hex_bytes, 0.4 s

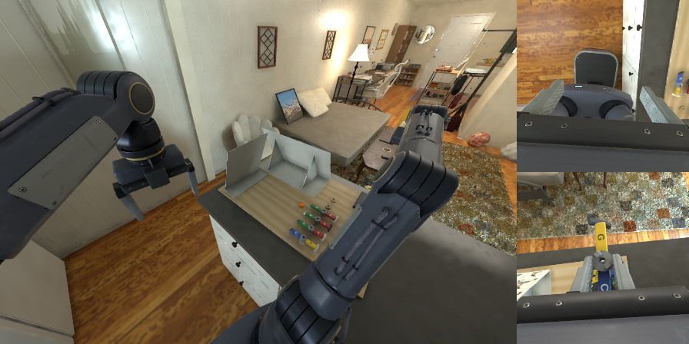R 568 353 571, 45 77 45, 71 0 -71, 27. L -203 294 265, 0 100 0, 80 0 60, 110. Base. Camera 701, 0 62 78, 100 0 0

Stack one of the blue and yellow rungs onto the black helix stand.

7B38018667FE80D800FFF800800800800800800000800800800
